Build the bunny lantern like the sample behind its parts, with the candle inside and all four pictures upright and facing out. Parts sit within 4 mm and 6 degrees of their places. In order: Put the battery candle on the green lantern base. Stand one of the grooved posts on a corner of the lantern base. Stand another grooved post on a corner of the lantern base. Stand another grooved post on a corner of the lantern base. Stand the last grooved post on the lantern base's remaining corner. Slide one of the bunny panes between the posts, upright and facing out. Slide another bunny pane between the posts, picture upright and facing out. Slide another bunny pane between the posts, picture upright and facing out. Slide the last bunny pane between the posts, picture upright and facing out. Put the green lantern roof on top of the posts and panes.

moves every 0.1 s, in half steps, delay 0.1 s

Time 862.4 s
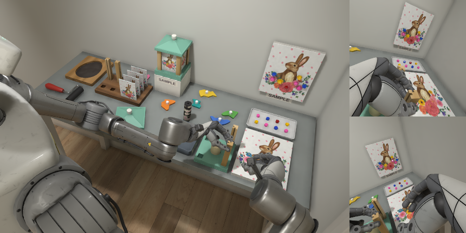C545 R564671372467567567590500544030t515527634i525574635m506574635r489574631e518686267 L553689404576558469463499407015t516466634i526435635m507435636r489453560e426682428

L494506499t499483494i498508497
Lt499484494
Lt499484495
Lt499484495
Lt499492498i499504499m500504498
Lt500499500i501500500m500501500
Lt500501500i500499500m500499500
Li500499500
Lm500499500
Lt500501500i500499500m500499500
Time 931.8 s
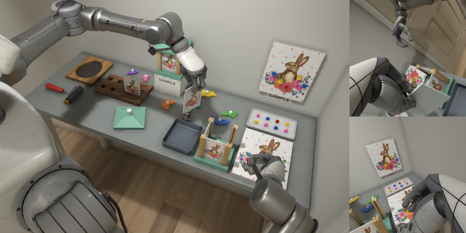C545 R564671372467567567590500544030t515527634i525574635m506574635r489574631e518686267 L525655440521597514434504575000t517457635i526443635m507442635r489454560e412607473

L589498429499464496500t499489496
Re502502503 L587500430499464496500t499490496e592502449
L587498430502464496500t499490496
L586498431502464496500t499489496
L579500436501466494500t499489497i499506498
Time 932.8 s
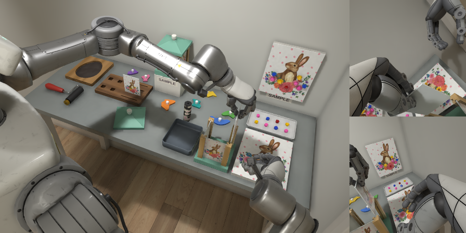C545 R564671372467567567590500544030t515527634i525574635m506574635r489574631e518686267 L559658414514597521407506536000t517457634i526443636m507442635r489454560e448611451

Lt499489497
Lt499489497
Lt499489497
L496498501t499489496
L495500504501500502500t499490496
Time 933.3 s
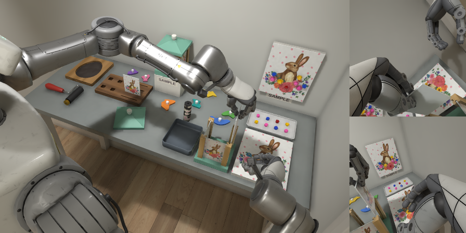C545 R564671372467567567590500544030t515527634i525574635m506574635r489574631e518686267 L559658414515597522407506536000t517457635i526443636m507442635r489454560e448611451

L498504504t499490496
L498508501t499490497
L497512500500498500500t499490497
L496512501t499489497
L496508501500500500500t499489496
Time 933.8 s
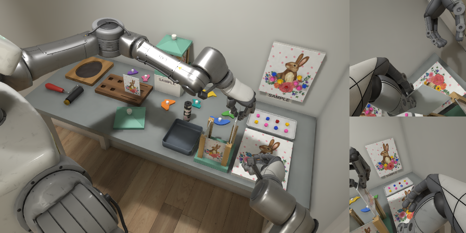C545 R564671372467567567590500544030t515527634i525574635m506574635r489574631e518686267 L559661414514597522407505535000t517458634i526443636m507442635r489454560e448612450

Lt499489496i498506498
L497506500t499489496
Lt499489496
Lt498489496
L496500501t498490496
L496494501t498490496
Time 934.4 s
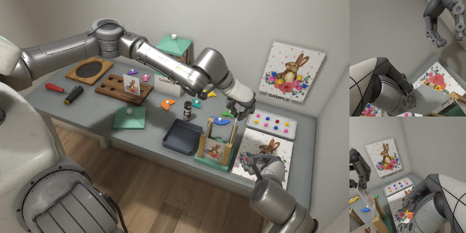C545 R564671372467567567590500544030t515527634i525574635m506574635r489574631e518686267 L559661414514597522407505536000t517457634i526443636m507442634r489454560e448613450

L497488500501500502500t498489496
L497484500502500503500t498489497
L496486498t498489497
Lt498489496
L497496500500498500500t498489496
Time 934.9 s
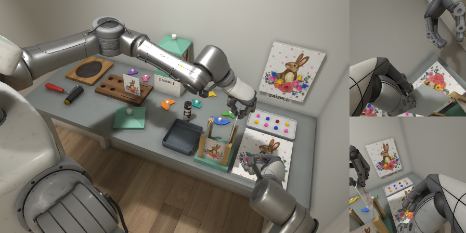C545 R564671372467567567590500544030t515527634i525574635m506574635r489574631e518686267 L559659414512597523407503536000t517458634i526443636m507442635r489454560e449611450

Lt498490496
Lt498490496
L496498501499502498500t498490496
L494500502496502495500t498489496
L494504502t498489497
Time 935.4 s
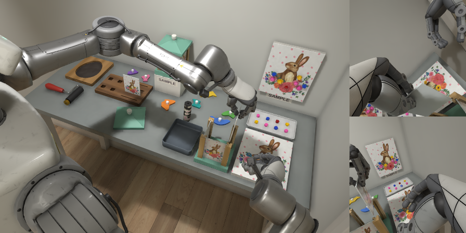C545 R564671372467567567590500544030t515527634i525574635m506574635r489574631e518686267 L559659414512597523407503535000t517458634i526443636m507442635r489454560e449611450

L494508502498500497500t498489497
L497512500t498489497
L497512500t498489496
L496508498t498490496
Lt498490496
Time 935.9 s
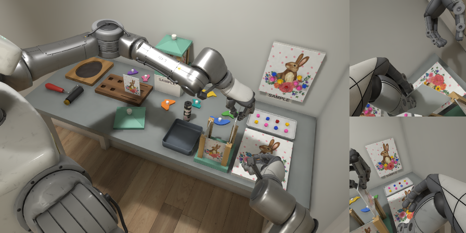C545 R564671372467567567590500544030t515527634i525574635m506574635r489574631e518686267 L559662415515597521407506536000t517458634i526443636m507442635r489454560e448614451

Lt497490496
Lt497490496
L497498500t497490497
L497508500t497490497
L497522500t497489497
L496540501t497489497e504524495
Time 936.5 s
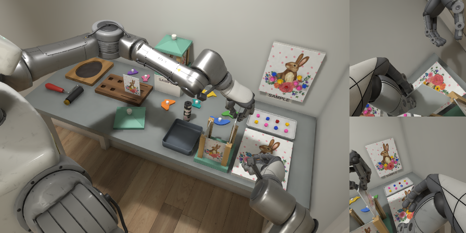C545 R564671372467567567590500544030t515527634i525574635m506574635r489574631e518686267 L559663414515597521407506536000t517458634i526443636m507442635r489454560e448615451

L496556501502500499500t497489496e501532494
L496564501t497489496
L497564500t497490496
L497566500t497490496
L497562500t497490496
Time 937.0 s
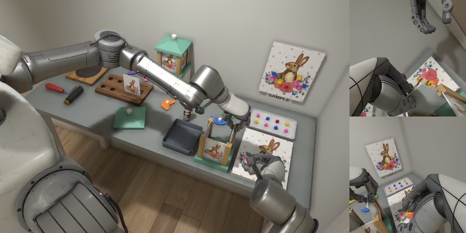C545 R564671372467567567590500544030t515527634i525574635m506574635r489574631e518686267 L559678415515597522407506536000t517458634i526443636m507442635r489454560e447624449

L494550499t497490497
L494536499t497490497
L497520500t497489497
L497506500t497489496
L496500501500502500500t497490496
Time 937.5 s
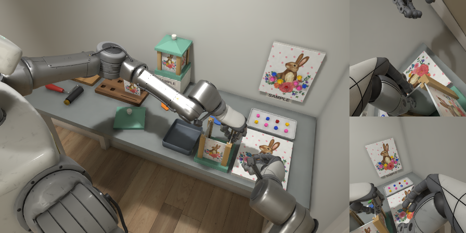C545 R564671372467567567590500544030t515527634i525574635m506574635r489574631e518686267 L559690414515597522407506536000t517458634i526443636m507442634r489454560e447632447

L496500501t497490496
Lt497490497
Lt498495499i499503499m500502500
Lt500499500i500499500m500500501
Lt500500499m500499500
Lt500501500i500499500m500499499
Lt500501500i500499500m500499499
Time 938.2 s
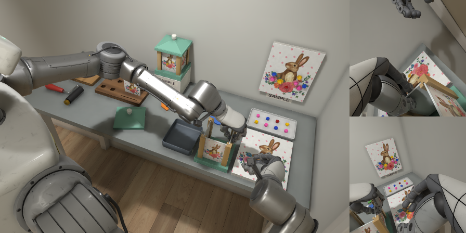C545 R564671372467567567590500544030t515527634i525574635m506574635r489574631e518686267 L559690414515597521407506537001t517459634i526442636m507441635r489454560e447632448

Lt500501500i500499500m500498500
Lt499504500i500495500m500495500r500500501
Li500493500r500502505
Lm500497501r500503507
Lm500498501r500502507
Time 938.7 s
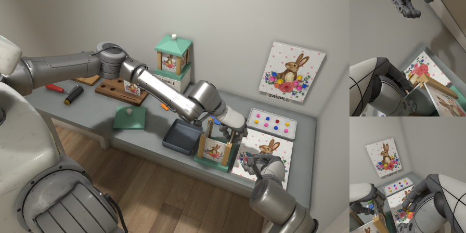C545 R564671372467567567590500544030t515527634i525574635m506574635r489574631e518686267 L559691415515597521407506537011t516463634i526436636m507436635r489455563e447632448

L497488500r500501506
L497470500
L487456510497504502500t500501500m500499500
L468450527489514506500r500500501e475448536
L449454546484522509500e462438549
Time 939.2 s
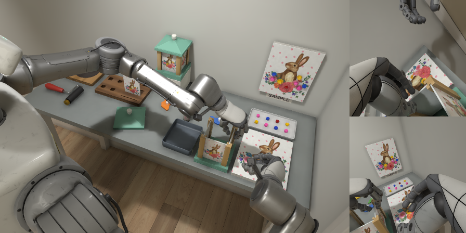C545 R565671372467567567590500544030t515527634i525574635m506574635r489574631e518686267 L557684416514597519408506539014t516464634i526434636m507434635r489457571e446629449

L437464557483528510500
L431476564483532510500
L426486568484534512500
L423494567485534514500
L423496567488534514500
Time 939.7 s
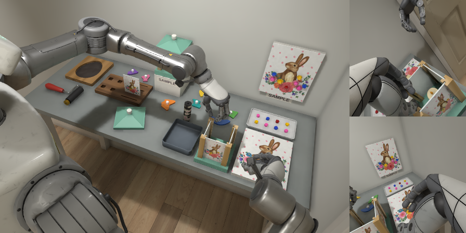C545 R564671372467567567590500544030t515527634i525574635m506574635r489574631e518686267 L540678431508600502421505562014t516465634i526434636m507434635r489457571e433618462

L419498568488536514500
L419498568490536513500
L418498571492536513500
L417500572494538512500e488500504
L415500573497538510500e494494505
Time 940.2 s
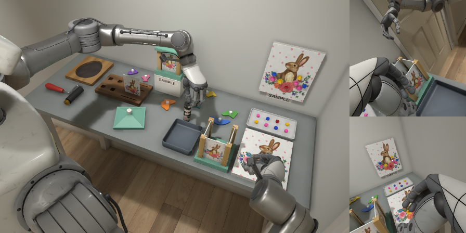C545 R564671372467567567590500544030t515527634i525574635m506574635r489574631e518686267 L519677449497600493445504583014t516465634i526434636m507434635r489457571e424621467

L414500572500536507500e488496507
L412500573501536504500e483500508
L412498573502538499500e477500510
L411500571504538495500e472498513
L411500571504536492500e464496515
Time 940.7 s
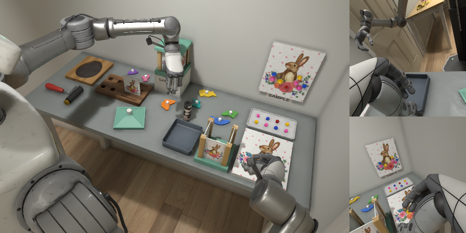C545 R564671372467567567590500544030t515527634i525574635m506574635r489574631e518686267 L497677469494600496476503597014t516465634i526434636m507434635r489457571e416620471

L413500570503534490500
L413500570503534488500
L413500570502536486500
L414500569501536484500e459498508
L416504568501534484500e463498508
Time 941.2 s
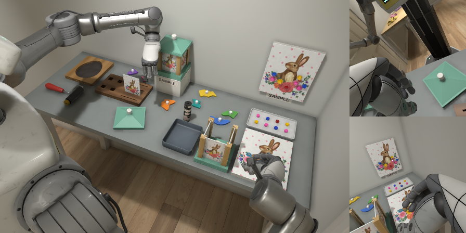C545 R564671372467567567590500544030t515527634i525574635m506574635r489574631e518686267 L476677488506600498508501600014t516465634i526434636m507434635r489457571e403620475

L419508565500532483500e466504505
L423514560497532482500e475510504
L427522557496530481500e481514502
L447530542495522484500e494518499
L471536522
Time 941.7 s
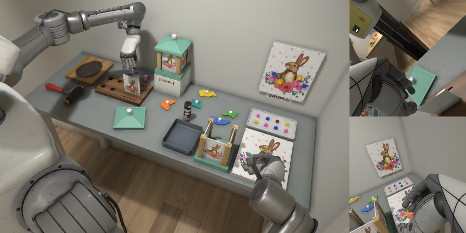C545 R564671372467567567590500544030t515527634i525574635m506574635r489574631e518686267 L456681504523597492536500593014t516465634i526434636m507434635r489457571e392621477

L491530504500504500500
L497516500
hold
L498498497502500499500
hold
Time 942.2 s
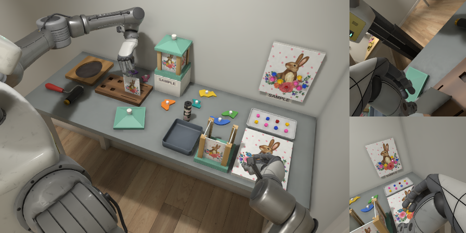C545 R564671372467567567590500544030t515527634i525574635m506574635r489574631e518686267 L455686506524597490539500592014t516465634i526434636m507434635r489457571e393624477

hold
L499514496
L499530496
L499536496
L498530497
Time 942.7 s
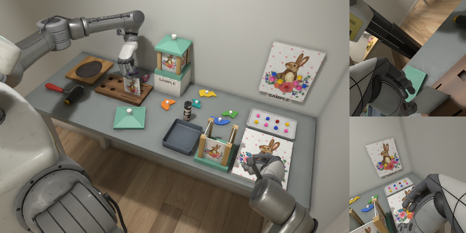C545 R564671372467567567590500544030t515527634i525574635m506574635r489574631e518686267 L455691506524597490539499592014t516465634i526434636m507434635r489457571e392626477

L496518498
hold
hold
Lt500498500i500503500m500502500
Lt501495500i500506500m500505500
Lt501495500i500507500m500505500
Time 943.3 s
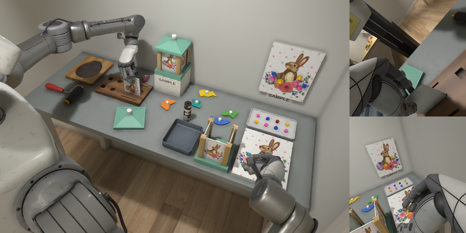C545 R564671372467567567590500544030t515527634i525574635m506574635r489574631e518686267 L454694506524597490539499592013t516464634i526435636m507435635r489457571e393628476

Lt501495500i500507500m500505500
Lt501496500i500506499m500505500
Lt501496500m500505500
Lt500497499i499504499m500501499
Lt501492497i498505498m500501498r500499498
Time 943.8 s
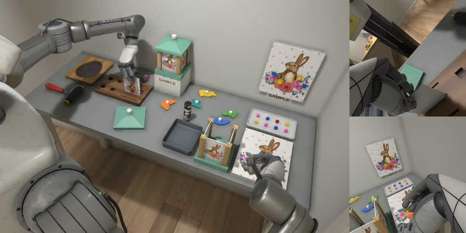C545 R564671372467567567590500544030t515527634i525574635m506574635r489574631e518686267 L454694506524597490539499592000t517459635i527443636m507443636r489457571e393628476

Lt501488495i498507497m500503497r500500497
Lt501488496r500500497
L498496497t501489496m499504498r500500497
L498480497t501489497i498507498r500500497
L499462496500498500500t501489497r500500497
L510454487500486500500t501489496r500500497
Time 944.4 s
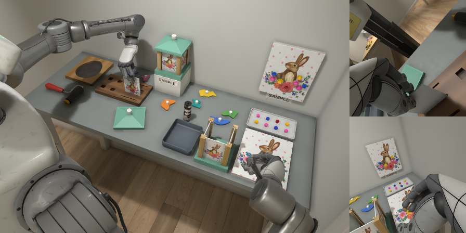C545 R564671372467567567590500544030t515527634i525574635m506574635r489574631e518686267 L455693506524597490539499592000t517458634i527443636m506443634r489456566e393627476

L522456479500476500500t501489496m500504499r500499497
L528460471497468500500t501489496i498507497r500499497e486482505
L532466469497462500500t501489496e481484504
L535470466499462498500t501489496r500499498e478488504
L536470468499462498500t501488496
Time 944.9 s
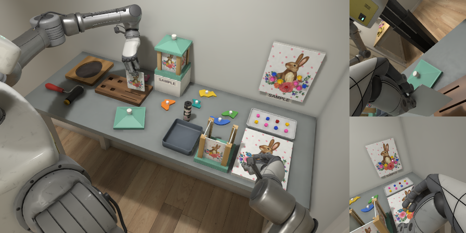C545 R564670372467567567590500544030t515527634i525574635m506574635r489574631e518686267 L461682500525597496517500599000t517458634i526444636m506442635r489455562e387622478

L538470467499460498500t501488496r500498499
L536470468499460498500t501488496
L535470466499462498500t501488496
L535470466498462497500t501488496
L538470467498460497500t501488496
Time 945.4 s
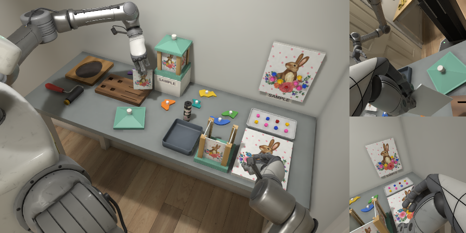C545 R564671372467567567590500544030t515527634i525574635m506574635r489574631e518686267 L471674492525597505481500598000t517458634i526444636m506442635r489453560e380619478

L536470468499460498500t500488496e488482501
L538468467499462498500t500488496e490480500
L536470468499462498500t500488496e493482500
L538470467500462497500t500488496e496482501
L538470467500460497500t500488496e498482501
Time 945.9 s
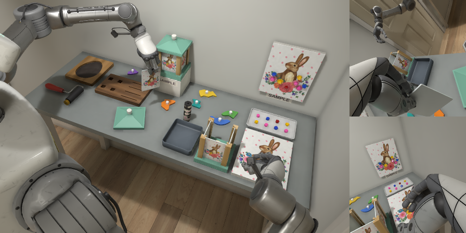C545 R564670372467567567590500544030t515527634i525574635m506574635r489574631e518685267 L481667484522597512448501585000t517458634i526444636m506442635r489453560e376614478

L538468467499460498500t500488496e506478501
L538470467499462498500t500488496
L538468467500462497500t500488496
L536472468500462497500t500488496
L539472468500462497500t500488496
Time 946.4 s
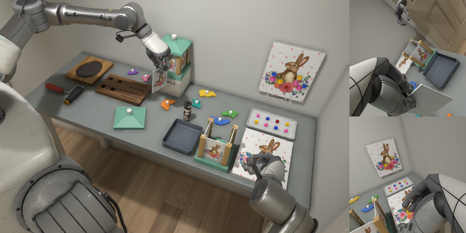C545 R564671372467567567590500544030t515527634i525574635m506574635r489574631e518686267 L492659476517597519421502561000t517458634i526444636m506442635r489453560e377608479

L539478466500462497500t500488496
L541484464500460497500t500488496
L541492464500460497500t500488496
L542496463500462497500t500488496
L542498463499462498500t500488496
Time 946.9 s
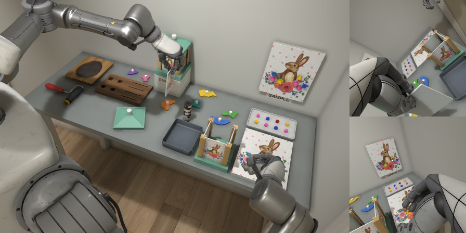C545 R564671372467567567590500544030t515527634i525574635m506574635r489574631e518686267 L503654468510596524404503529000t517458634i526444636m506442635r489453560e387608478

L544498465499460498500t500488496
L544498465500460497500t500488496
L542498463502462499500t500488496
L541498464502462499500t500488496
L542498463502462499500t500488496e584502472
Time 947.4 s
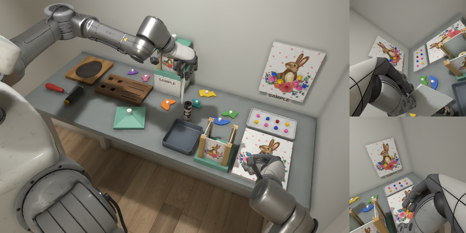C545 R564671372467567567590500544030t515527634i525574635m506574635r489574631e518686267 L515654458502597526400504493000t517458634i526444636m506442635r489453560e405613475

L544500465502462499500t500488496
L544498465502462499500t500488496
L541498464502462499500t500488496
L541496464502462499500t500488496
L541498464499462498500t500488496
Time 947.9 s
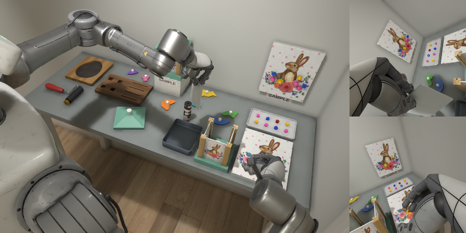C545 R564671372467567567590500544030t515527634i525574635m506574635r489574631e518686267 L527654449494596526409505458000t517458634i526444636m506442635r489453560e427614466

L542498466500462497500t500488496
L542498466502462499500t500488496e576494438
L542498466503462500500t500488496
L542498466502462499500t500488496
L541498464502462499500t500488496e569490421
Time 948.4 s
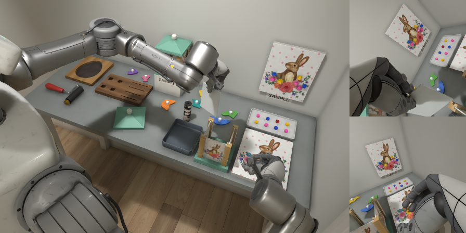C545 R564671372467567567590500544030t515527634i525574635m506574635r489574631e518686267 L539654440485596522430505429000t517458634i526444636m506442635r489453560e448613451

Re502500503 L542498466502462499500t499488496e567470415
L540496467502464499500t499488496e563464411
L536498471502466499500t499488496e556472408
L523510480502478499500t499488496e539492431
L508522491502490499500t499488496
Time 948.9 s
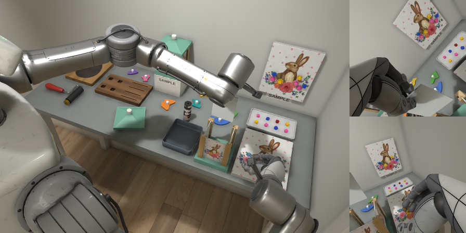C545 R564671372467567567590500544030t515527634i525574635m506574635r489574631e518686267 L550655431479596516459506409000t517458634i526444636m506442635r489453560e465607429

L499518498t499488496
Lt499488496
Lt499488496
Lt499488496
Lt499488496
